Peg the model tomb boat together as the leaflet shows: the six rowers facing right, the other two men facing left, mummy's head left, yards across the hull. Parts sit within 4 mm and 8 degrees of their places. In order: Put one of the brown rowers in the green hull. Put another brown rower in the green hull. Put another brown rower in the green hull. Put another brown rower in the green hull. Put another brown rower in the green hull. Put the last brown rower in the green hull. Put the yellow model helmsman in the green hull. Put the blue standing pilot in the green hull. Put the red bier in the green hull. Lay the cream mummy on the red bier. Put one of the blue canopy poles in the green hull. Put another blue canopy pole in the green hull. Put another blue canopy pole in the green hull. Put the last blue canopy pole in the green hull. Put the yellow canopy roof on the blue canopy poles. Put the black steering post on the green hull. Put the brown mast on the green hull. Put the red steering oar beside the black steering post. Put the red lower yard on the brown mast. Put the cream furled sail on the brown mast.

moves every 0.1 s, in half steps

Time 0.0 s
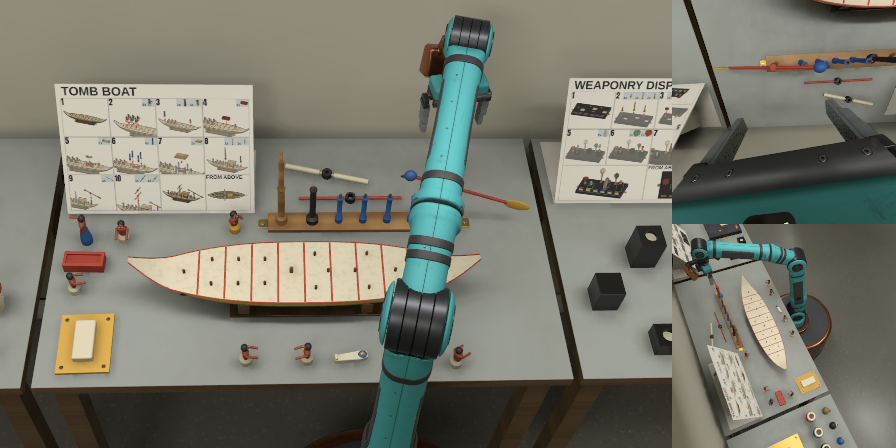C554 R571852578500600500402500478110

R498498498
E491501
E469504
E447507
E440509
E454507
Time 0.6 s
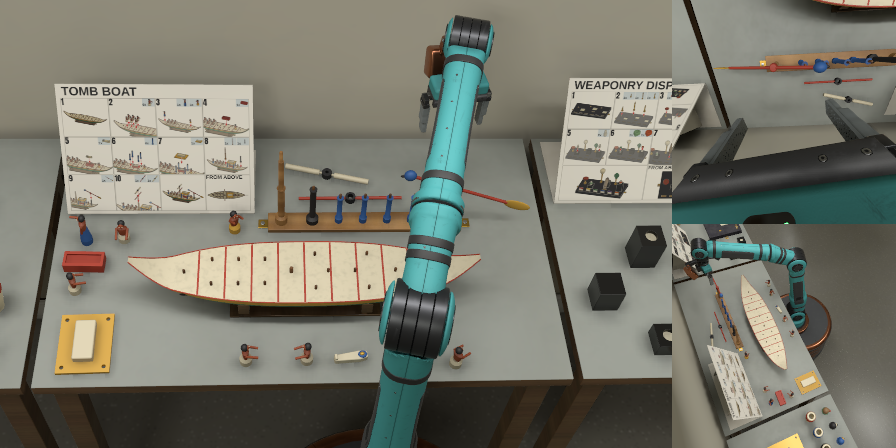C554 R571852578500600500402500478110

hold
hold
hold
hold
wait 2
R499492487500504500500
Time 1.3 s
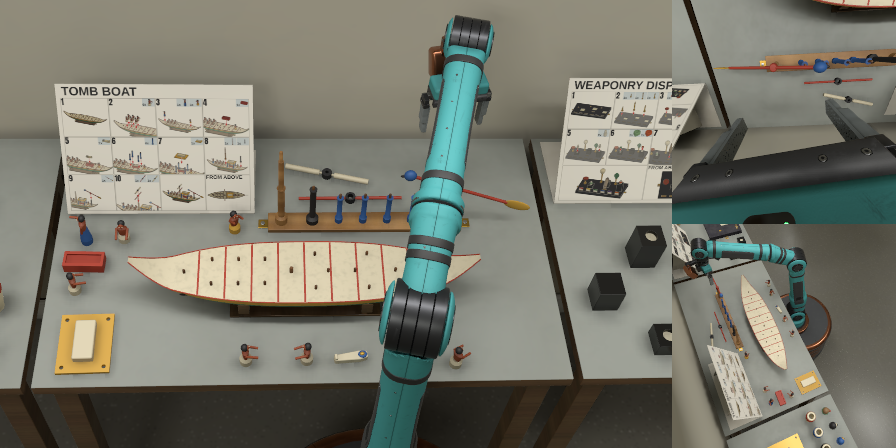C554 R571852578500600500402500478110

R500492473500508500500
R501502441500516500500
R504520413500526500460
R505538385500534500460
R504550373500538500460
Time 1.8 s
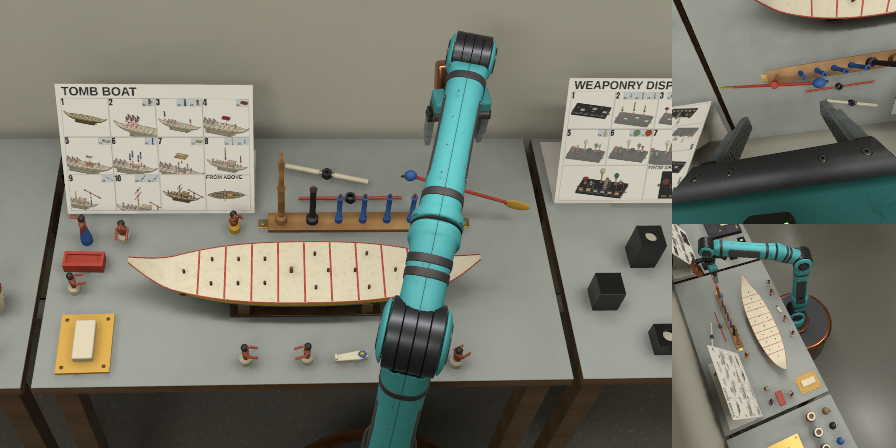C554 R572855566500600500400500491085

R504558368500540500467
R505560366500540498500
R505562366500540498500
R505562365500540498500
R506562364500540500500
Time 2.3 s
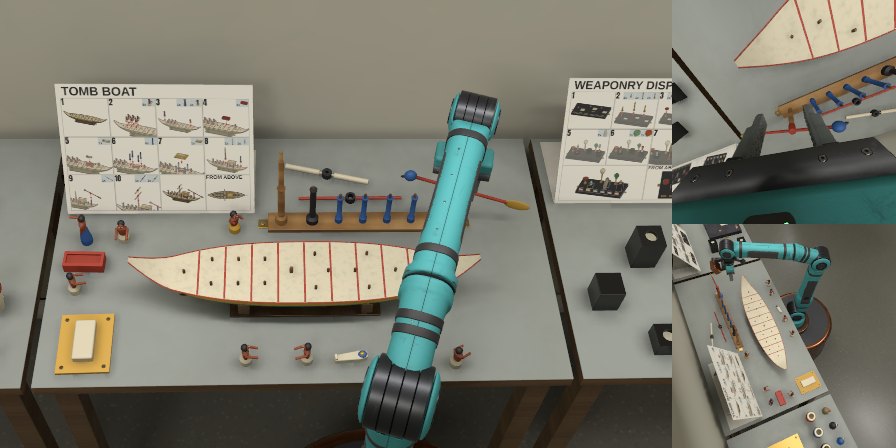C554 R573868539500600500402500519052

R506562364500542500500
R507562364500542500500
R507562365500542500500
R506562367500540500500
R506562365500540500500
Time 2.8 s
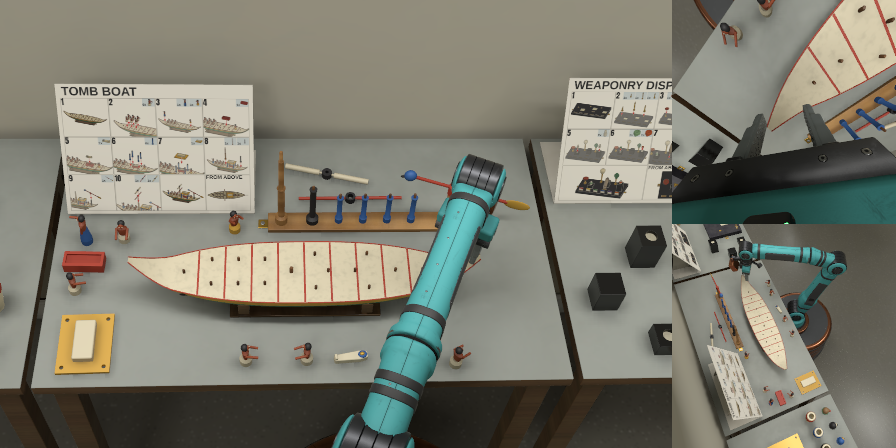C554 R575881512499600500412499547052

R506562366499540498500
R506562368499540498500
R508562373499540498500
R508560383499536498500
R505554403499530498500
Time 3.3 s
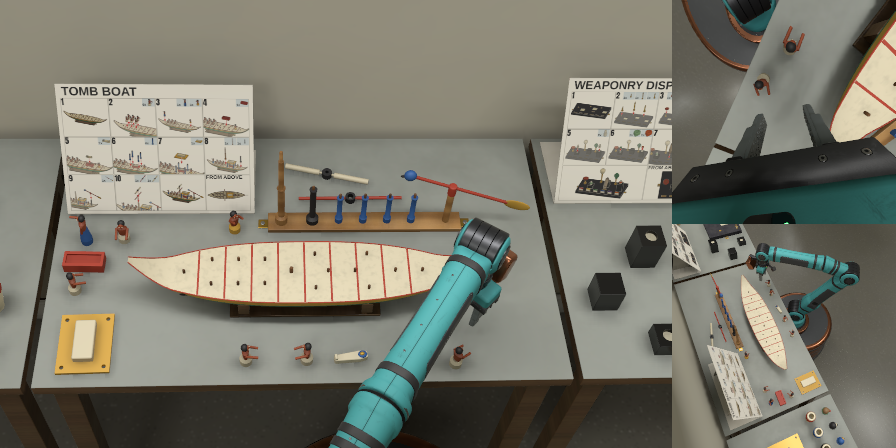C554 R576894486500600501428499570052

R504546427499524499500
R504536455499516499500
R504528477
R502518491500504500500
R503510497
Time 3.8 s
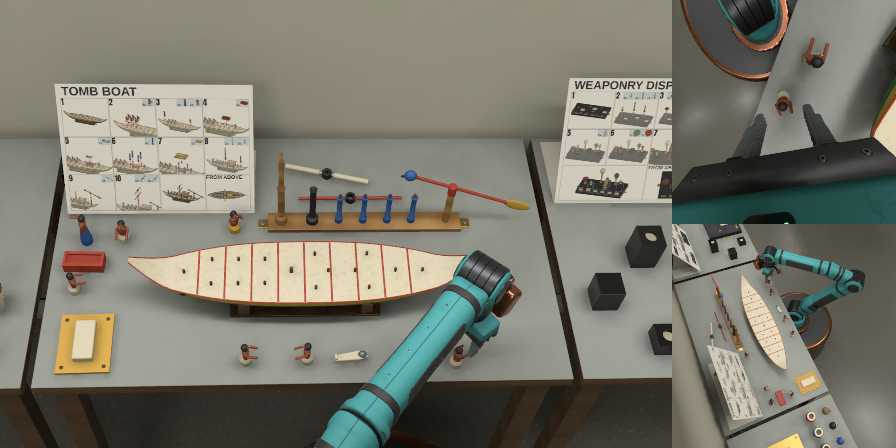C554 R577902476500600500437500577052

hold
hold
hold
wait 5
R503512500
R506530499
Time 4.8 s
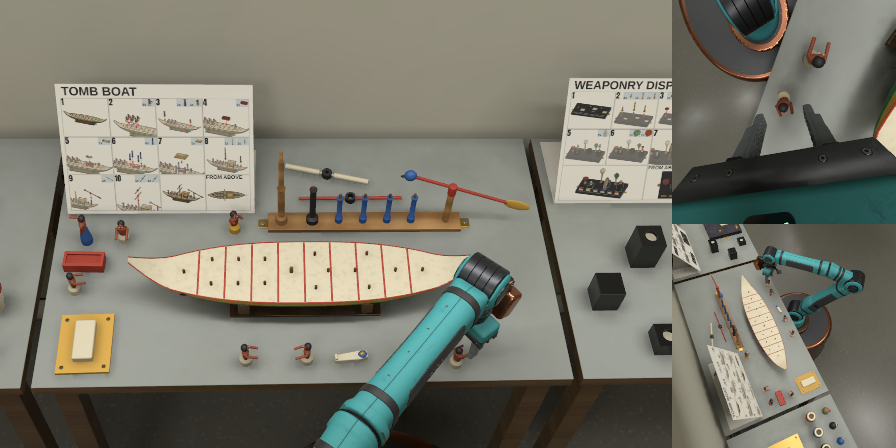C554 R577903476500600500437500578052

R506554499
R504572501
R503570500
R502558501
R501536498
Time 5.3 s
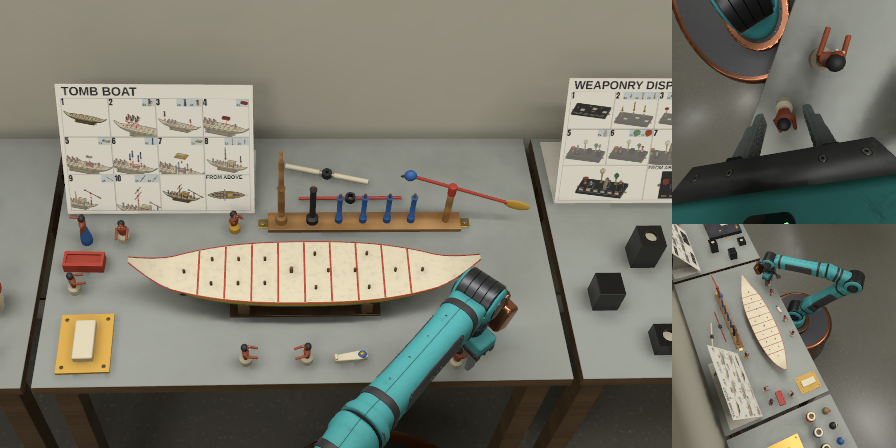C554 R577916476500600500437500578052

hold
R501506498
hold
R500500500500500500460
R500500500500500500460
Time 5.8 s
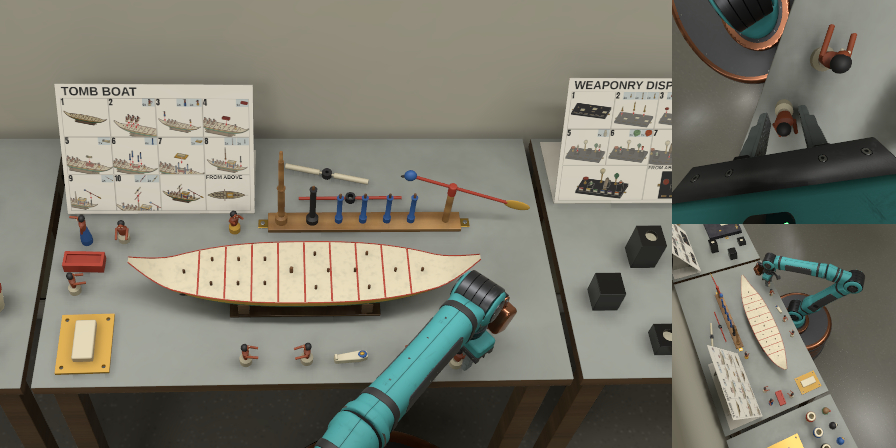C554 R577917476500600500437500578030

R500500500500500500460
hold
R503498500
R503486500
R503468500500502500500
R497436500500508500500
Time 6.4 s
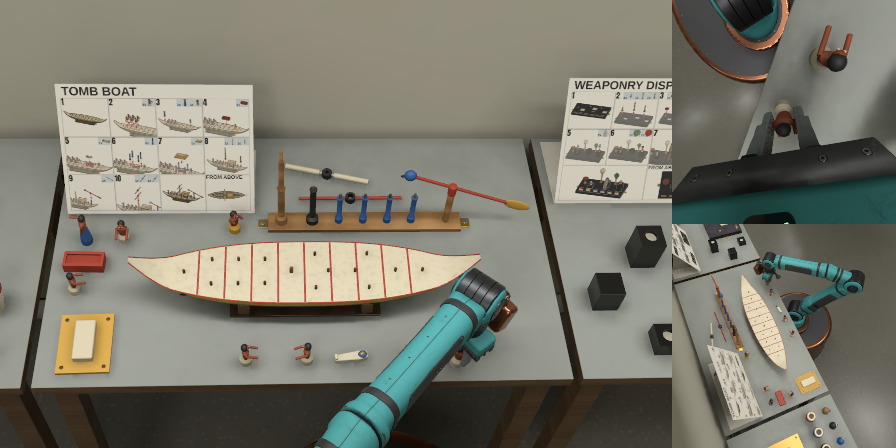C554 R577915476500600500437500578028

R490410502500514500500
R473392509500518500500
R452392517499520502500
R433412521499518502500
R426438525499516502500
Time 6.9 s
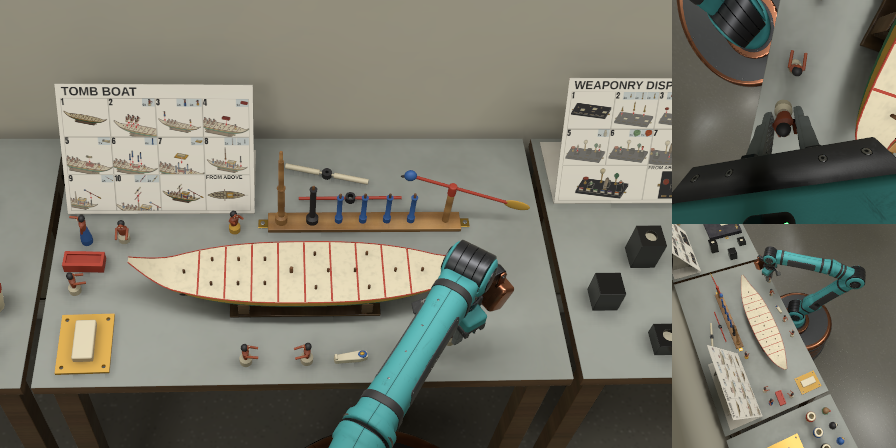C554 R569895479501600500447501585028

R434466522501512503500
R445484518501510503500
R453492517501508503500
R452496516499508502500
R439496519500510500500
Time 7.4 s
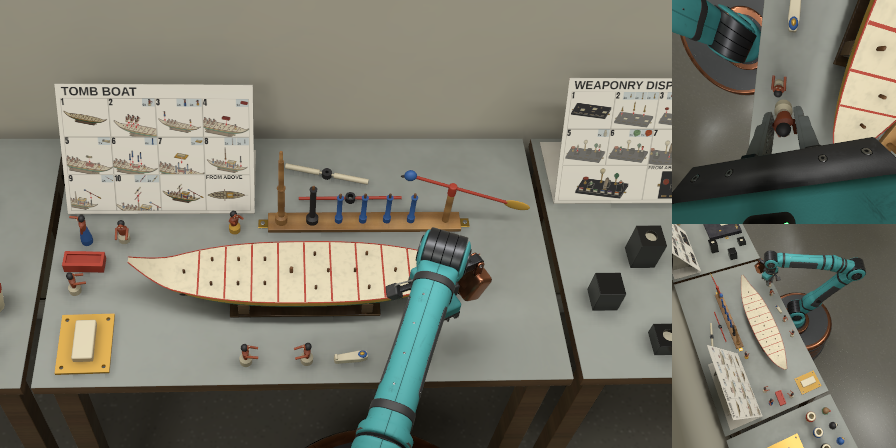C554 R558892483500600500453500589028

R426494524500512500500
R414494528501514503500
R406494532501514503500
R401494533501514503500
R398494533499516502500
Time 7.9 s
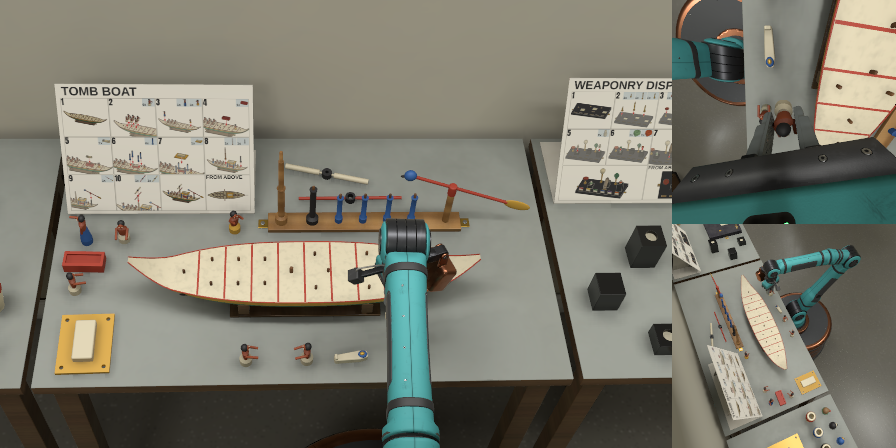C554 R540890488501600500462500593028

R393494533499516502500
R387494537499518502500
R377492540501520503500
R371492543501520504500
R366492542499522504500
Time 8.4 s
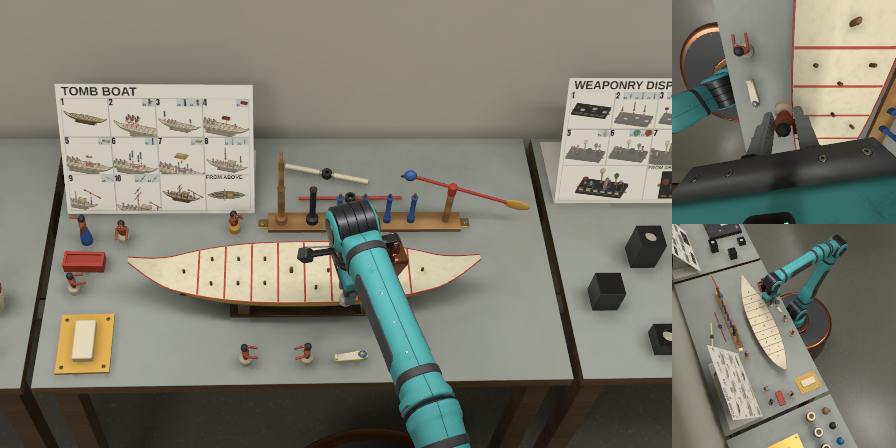C554 R516889496501600500475500597028

R364492543499522504500
R362492543500522502500
R364492543500520502500
R371494540500520502500
R386498536500518502500
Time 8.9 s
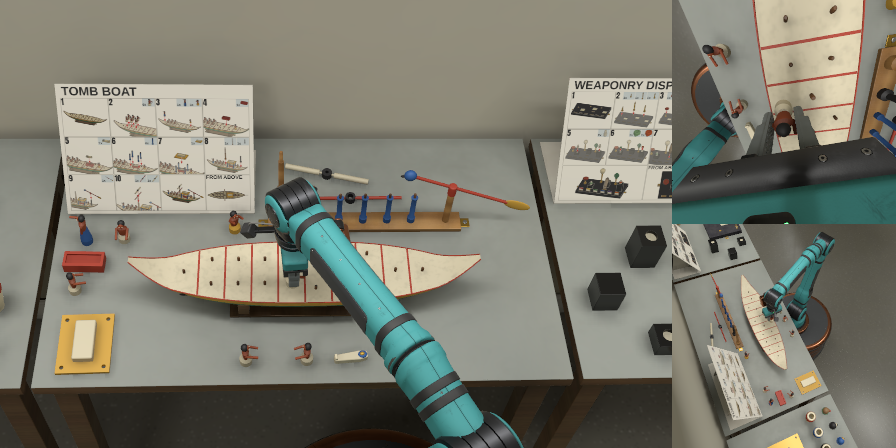C554 R489888505501600500490500599028

R406504529500514502500
R432510520500510502500
R459512511
R480514505500504502500
hold
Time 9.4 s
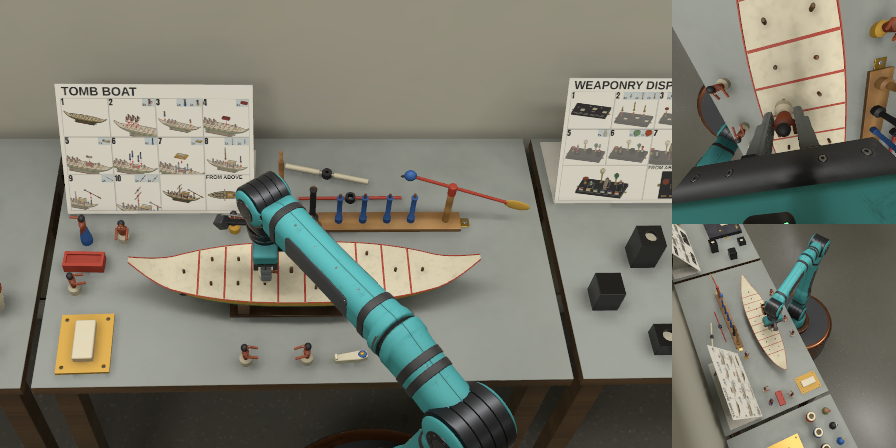C554 R478890509500600499495501600028

R498506500
hold
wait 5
R500498496
hold
hold
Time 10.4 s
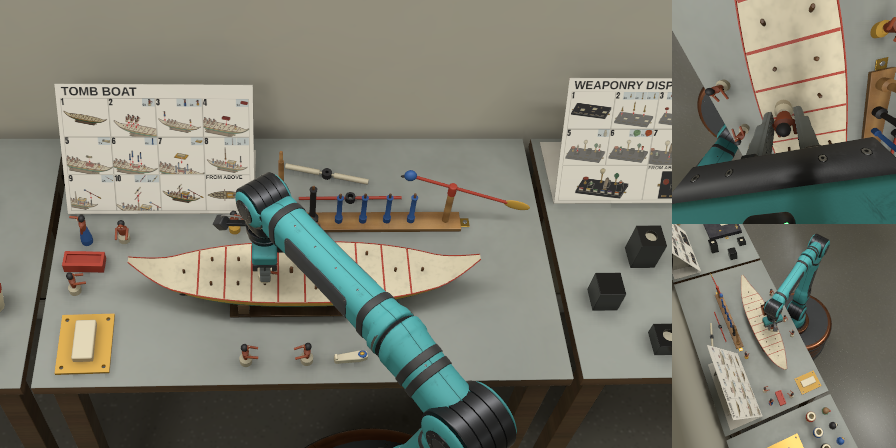C554 R478891508500600499496501600028

hold
R502506498502500500500
R502512498504500498500
R502518498
R500520500
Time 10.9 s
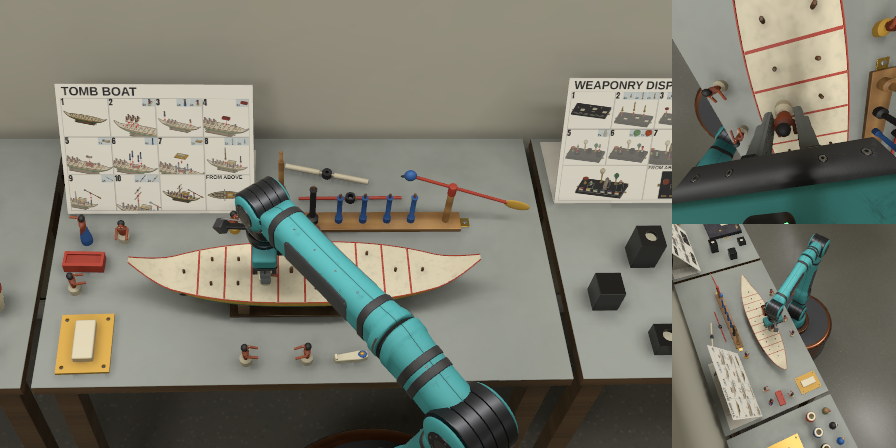C554 R478893508500600501496499600028

R500520500502500500500
R500520498
R500514498
R500508498500500500514
hold
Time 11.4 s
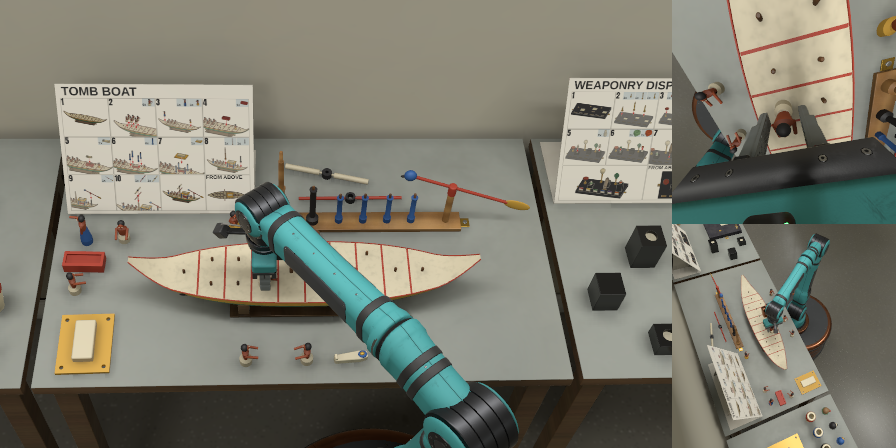C554 R478896508500600501496499600042

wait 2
R502496498
R502486498
R502470498
R500448498
R500434498
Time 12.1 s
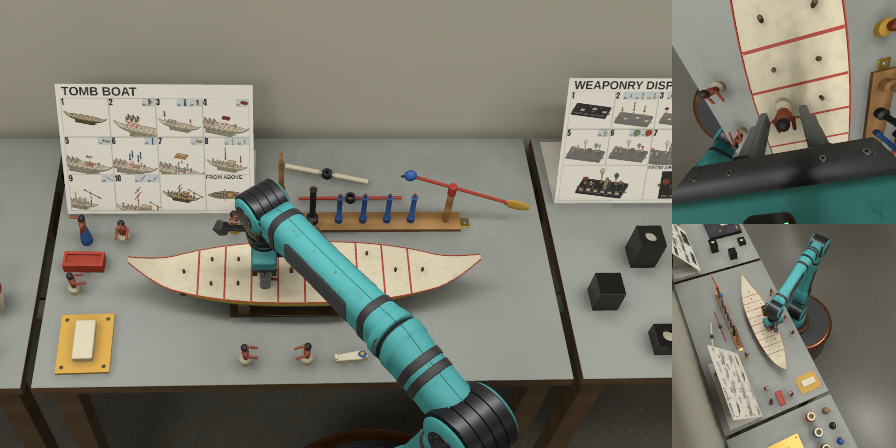C554 R478893508500600501496499600042

R500438498
R500448498
R500454492
R499454484500500500510
R493464468
